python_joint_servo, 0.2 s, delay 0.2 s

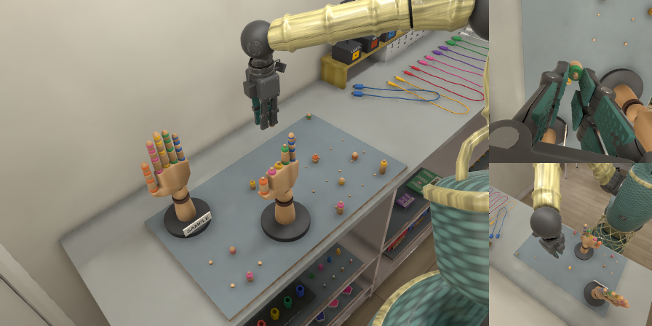R joints 143 27 43 94 -45 -76 -46, 751 -152 233, 0 0 -100, -100 5 0, 16. Torso joints 427. Camera 26 308 892, 64 -33 -69, -54 -83 -11
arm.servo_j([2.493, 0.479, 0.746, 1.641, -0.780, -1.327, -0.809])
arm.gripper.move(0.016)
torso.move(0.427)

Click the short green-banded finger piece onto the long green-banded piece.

arm.servo_j([2.586, 0.462, 0.817, 1.727, -0.711, -1.372, -0.782])
arm.gripper.move(0.000)
